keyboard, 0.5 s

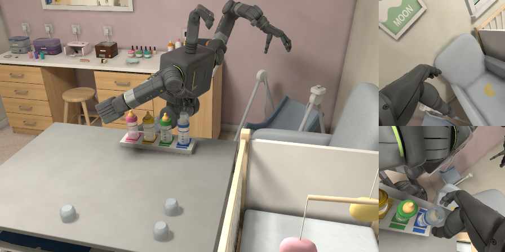R -42 661 1356, 0 100 0, 45 0 89, 66, tips 15 6 124, 24 86 125, 6 88 125, -10 42 59, -22 41 53. L 449 501 1750, 16 98 -7, -91 18 37, 96, tips 15 12 123, 21 -106 124, 4 -106 125, -13 -107 122, -28 -104 102. Base. Camera 848, -1 47 88, 100 2 0

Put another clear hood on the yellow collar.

R> a12 r39 s100 e26 z8 middle 1 -1 1 ring 0 0 1 little 1 -1 5
